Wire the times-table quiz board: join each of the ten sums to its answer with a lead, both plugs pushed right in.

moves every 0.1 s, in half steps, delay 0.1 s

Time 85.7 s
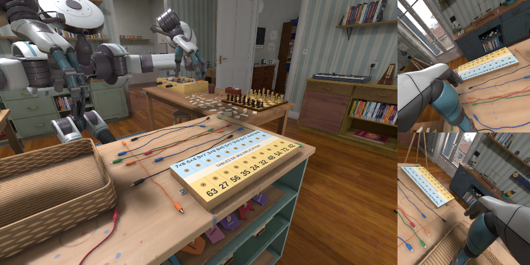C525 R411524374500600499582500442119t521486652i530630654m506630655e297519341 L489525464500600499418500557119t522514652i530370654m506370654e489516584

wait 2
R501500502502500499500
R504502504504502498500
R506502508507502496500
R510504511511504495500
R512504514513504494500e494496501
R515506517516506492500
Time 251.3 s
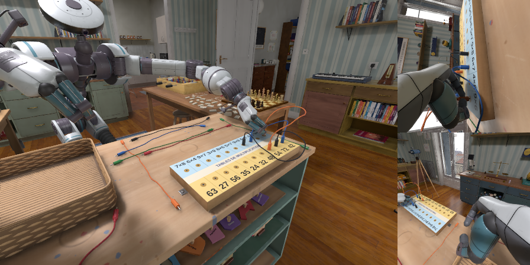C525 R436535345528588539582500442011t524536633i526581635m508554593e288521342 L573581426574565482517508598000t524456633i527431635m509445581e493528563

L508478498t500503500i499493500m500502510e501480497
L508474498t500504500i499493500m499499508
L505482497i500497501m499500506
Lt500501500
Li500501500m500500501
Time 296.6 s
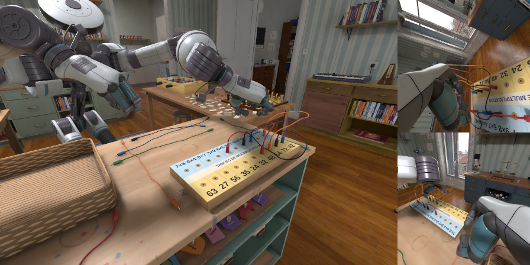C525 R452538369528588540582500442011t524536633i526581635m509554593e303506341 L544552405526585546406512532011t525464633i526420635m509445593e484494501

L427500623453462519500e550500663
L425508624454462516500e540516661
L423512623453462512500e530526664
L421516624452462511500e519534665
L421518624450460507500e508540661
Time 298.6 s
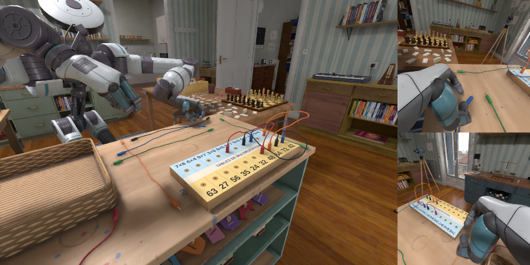C525 R453538369528588539582500442011t524536633i526581635m509554593e303506341 L499587478540577450423498436011t525464633i526420635m509445593e484528594

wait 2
L516514492
L531526482
L534534479e507508479
L526532480
L515526486
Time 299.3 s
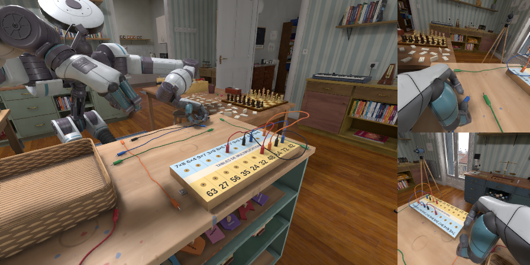C525 R453538368528588539582500442011t524536633i526581635m509554593e303506341 L504592475539577450423498436011t525464633i526420635m509445593e485529591

L506522490
L503512496
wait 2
L500502500t499499500i500501500
Lt499496500i500504500
L500500500
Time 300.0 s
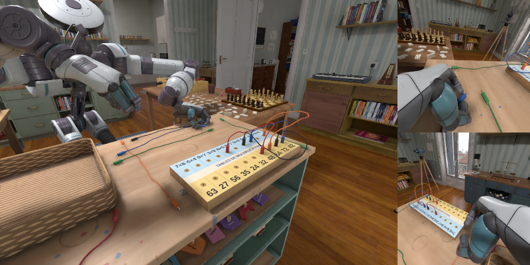C525 R453538368528588539582500442011t524536633i526581635m509554593e303506341 L506595473540577450423498436011t525464633i526420635m509445593e486531590

Li501504500
Lt500498500i501504500
Lt500498500i501505500
Lt500497500
Lt500496500i500505500
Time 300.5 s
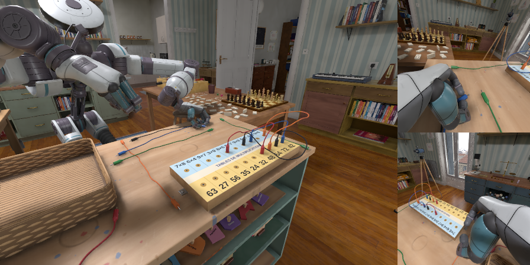C525 R453538368528588539582500442011t524536633i526581635m509554593e303506341 L506595473539577450423498436003t524460633i527427635m509445593e486531590

Lt500501500i500502500
Lt500498499i500503499m500500499
Lt500495497i501505497m500501496
hold
Lt500495499m500500496
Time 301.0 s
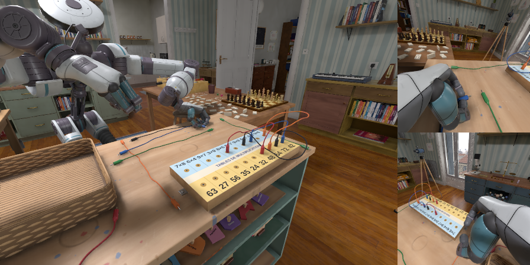C525 R453538368528588539582500442011t524536633i526581635m509554593e303506341 L506595473539577450423498436000t524458632i527430635m509446590e486531590

Li501504499m500500496
Lt501497500m500500496
Lm500500496
Li500504498m500500496
hold
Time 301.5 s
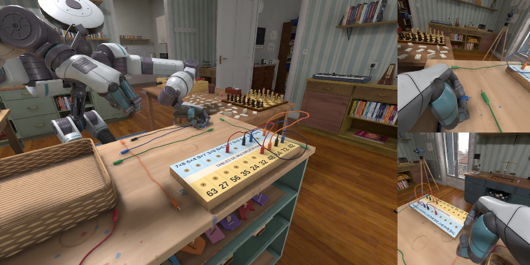C525 R453538368528588539582500442011t524536633i526581635m509554593e303506341 L506595473539577450423498436000t524457633i528430636m509446584e486531590

Lm500500496
hold
hold
Lm500499498
hold
hold
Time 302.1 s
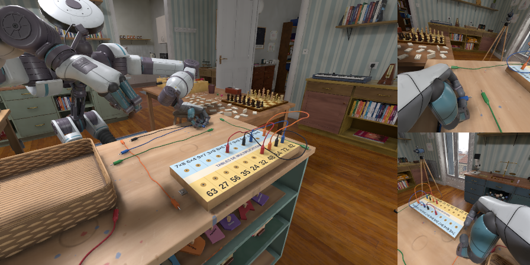C525 R453538368528588539582500442011t524536633i526581635m509554593e303506341 L506595473539577450423498436000t524457633i527430635m509445579e486531590

L502482499
L505462497500502500500
L510440493504508503500t501496499m500499500e499464512
L515432490510518506500t501497499e495456518
L524428481519532511500t501495498i501505497e494446523
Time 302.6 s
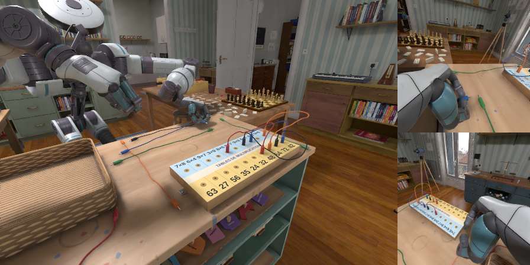C525 R453538368528588540582500442011t524536633i526581635m509554593e303506341 L507585472535579450420498441000t524457633i527430636m509444578e485525592

L530436476528544515500
L539442470534550514500t501494498i501506497
L543450465535554512500t501493498i501507496
L548456456536554509500i501508496e509458478
L549462455537552506500t502492497i502509495e514458464
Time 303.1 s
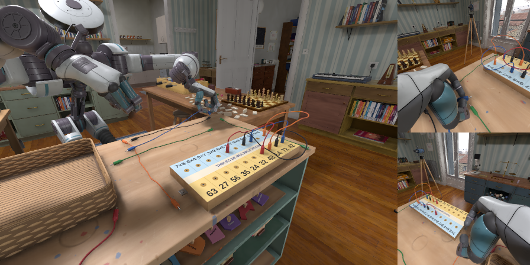C525 R453538369528588539582500442011t524536633i526581635m509554593e303506341 L516572465508594466402500478000t524456633i527430635m509444579e485514592

L552466452537552502500t502491497i502510495e517464454
L552470452535552498500e517466445
L552472452536552496500i502510494
L552470452536552491500
L550474453534552488500
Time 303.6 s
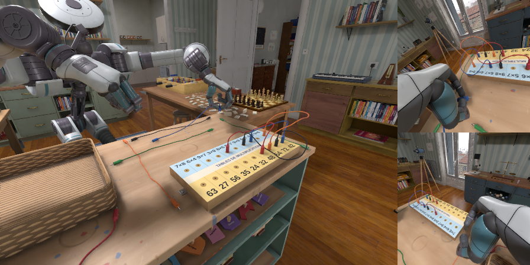C525 R453538368528588539582500442011t524536633i526581635m509554593e303505341 L528564454500600496403501523000t524456633i528430636m509444579e490505578

L550472453532552484500
L549472455531552482500e509472446
L549472455530552479500e506470448
L550468457528552475500e504472454
L548472458526552471500e503480461
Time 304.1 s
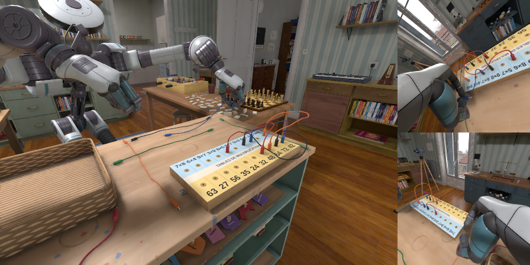C525 R453538368528588539582500442011t524536633i526581635m509554593e303506341 L542557443520596519423503564000t524456633i528430636m509444579e492498564

L550474457523552471500e502488472
L549482455520552468500e502494477
L551490455517552467500e502498481
L548500454514552466500e503508487
L550506453511552463500e503512492
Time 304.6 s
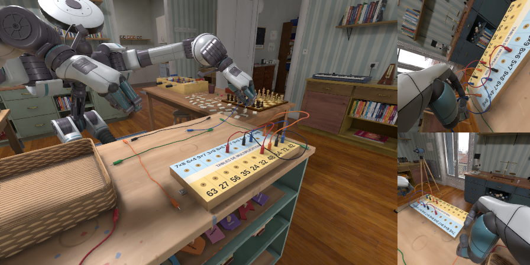C525 R453538368528588539582500442011t524536633i526581635m509554593e303505341 L556551432553583519459505591000t524456633i528430636m509444579e492496557

L548522456508552462500e504522500
L537544471503548465500e504538513
L523564488499540471500e504550527
L504588509498524483500e503556530
L492596520498510492500
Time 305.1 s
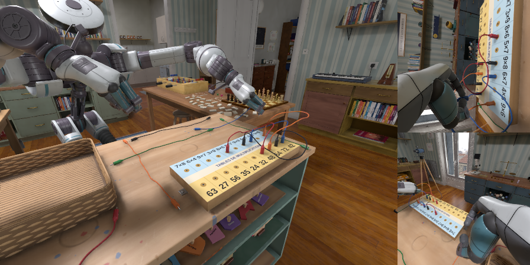C525 R453538368528588539582500442011t524536633i526581635m509554593e303506341 L565562425576565499495507600000t524456633i528430636m509444579e493505559

L487588518
L492570511t502494498i501508496
L500540491t502495498i501507496
L503520474t501495498i501505497
L506506462
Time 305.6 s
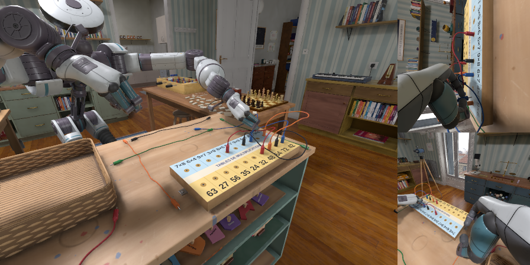C525 R453538369528588539582500442011t524536633i526581635m509554593e303505341 L563577426577564498496508600000t524457633i527430636m509444579e494515560

L506504462t500495498
L503504474t501494498i501506497
Lt501495498i501505497
L500500500
hold
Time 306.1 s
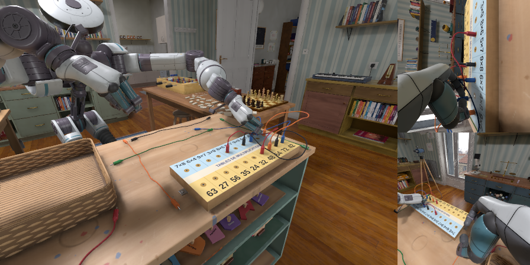C525 R453538369528588539582500442011t524536633i526581635m509554593e303505341 L564578421576564498496508600000t524456633i528430636m509444579e494515555

hold
hold
L500486500e500484500
L502474499
L508470494i501506497
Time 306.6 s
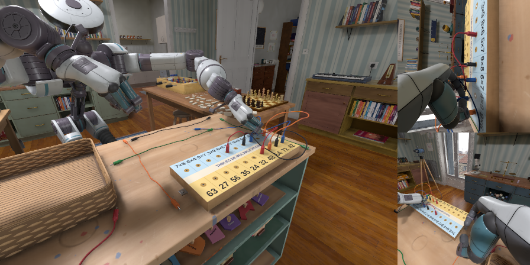C525 R453538368528588540582500442011t524536633i526581635m509554593e303506341 L564575420577564498496508600000t524456633i528430636m509444579e494513555

L516484488
L523496484
L524510486
L516524492i500505497
L504530498
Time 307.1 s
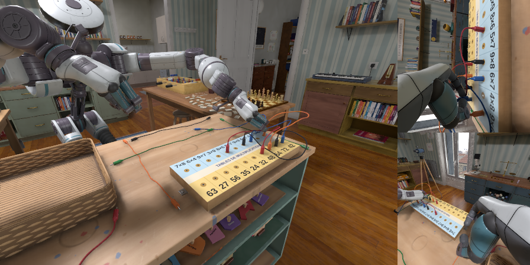C525 R453538368528588539582500442011t524536633i526581635m509554593e303506341 L569575417576564498496507600000t524456633i528430636m509444579e495513550

L489526505
L480518510
L472508512e499502521
L470502512
L479500508
